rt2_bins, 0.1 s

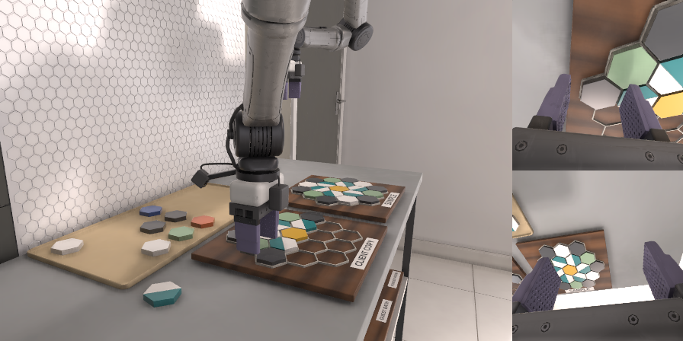R 230 -230 266, 0 0 -100, 0 -100 0, 94. L 26 361 56, 0 0 -100, 1 -100 0, 57. Base. Camera -243 872 309, 46 -86 -23, -88 -47 0

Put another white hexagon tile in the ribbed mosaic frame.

0 128 128 128 128 128 128 0 145 133 128 128 128 129 101 128 128 128
